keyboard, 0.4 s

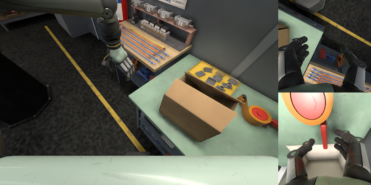R 743 526 204, 12 98 -13, 75 -1 66, 55, tips 0 -37 145, 23 35 147, 0 36 147, -23 35 147. L -96 415 417, 5 100 -6, -88 7 47, 92, tips 0 56 145, 23 -54 147, 0 -54 147, -23 -54 147. Base. Head 0 55. Camera 623, 0 82 57, 100 0 0

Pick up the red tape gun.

R> a2 f47 s1
